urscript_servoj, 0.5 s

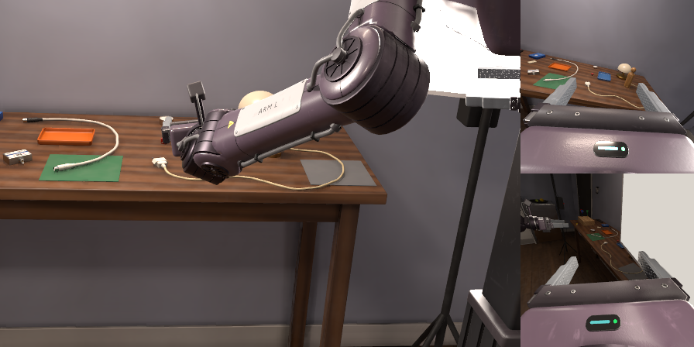R joints -8 74 -66 134 23 11 -165, 288 -50 320, 54 83 -16, 84 -51 19, 110. L joints -54 11 31 104 -16 36 -150, 309 439 236, 100 -2 -7, -1 -99 14, 110. Torso joints 930. Base. Camera -840 520 635, 91 -15 -39, -13 -99 7
servoj([-0.1347, 1.2914, -1.1565, 2.3405, 0.4053, 0.2006, -2.8879]) # right
rq_move(0) # right
servoj([-0.9504, 0.2006, 0.5474, 1.8113, -0.2760, 0.6339, -2.6224]) # left
rq_move(0) # left
set_torso([0.930])
set_base([0.000, 0.000, 0.0000])

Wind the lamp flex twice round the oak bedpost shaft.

servoj([-0.1340, 1.2919, -1.1553, 2.3387, 0.4050, 0.2014, -2.8853]) # right
servoj([-0.9501, 0.2003, 0.5464, 1.8126, -0.2756, 0.6315, -2.6231]) # left
set_base([0.027, 0.121, -0.2945])
